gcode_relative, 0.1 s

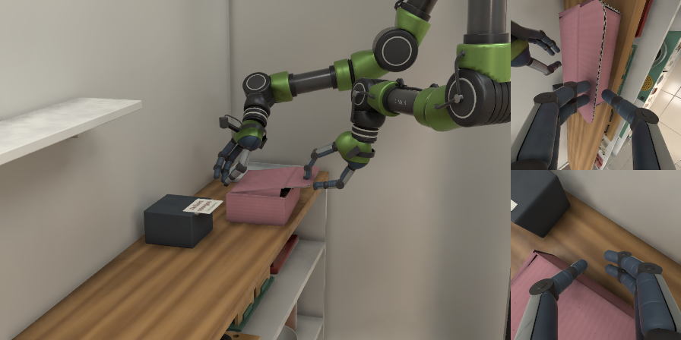R 615 -4 79, 43 33 -84, 64 -77 2, 24, tips 0 -21 146, 12 20 147, -12 20 147. L 395 1 93, 76 6 -64, -64 -4 -77, 16, tips 0 17 146, 12 -16 147, -12 -16 146. Base. Camera 124 1448 534, 26 -92 -28, -96 -27 -1

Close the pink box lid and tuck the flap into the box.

T1 G91 G1 X-8.6 Y-7.0 Z6.2 A0.0 B0.1 C-1.0 S23.9
T2 G91 G1 X0.0 Y0.0 Z0.0 A0.0 B0.0 C0.0 S14.0
